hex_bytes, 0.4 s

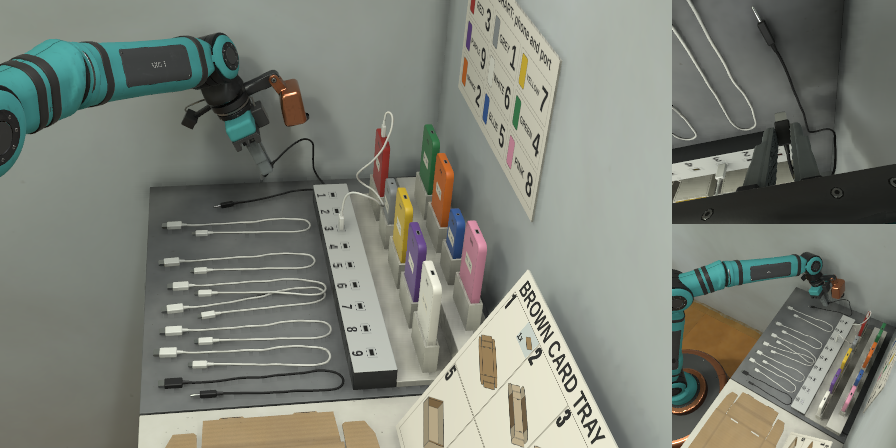R -98 886 1501, 41 91 6, -15 1 99, 15. Base. Camera 976, 2 56 83, 100 -3 0

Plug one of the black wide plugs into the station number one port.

5D67BB8A8806489821FFF800800800
